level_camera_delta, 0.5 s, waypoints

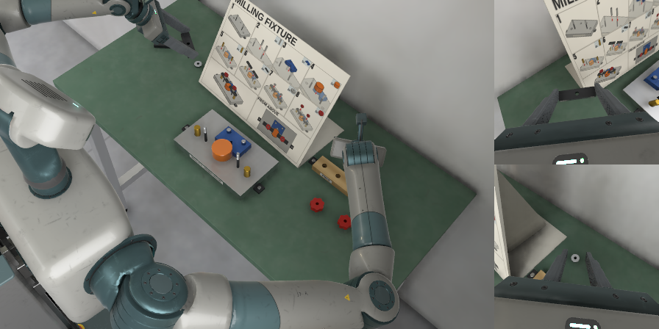R 315 1228 855, 16 75 64, 97 0 -24, 45. L -149 1132 1145, 62 76 19, 28 1 -96, 90. Camera 2124, 1 84 54, 100 -2 0

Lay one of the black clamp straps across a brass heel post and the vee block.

R500500501500500500501 L545496377499478499490
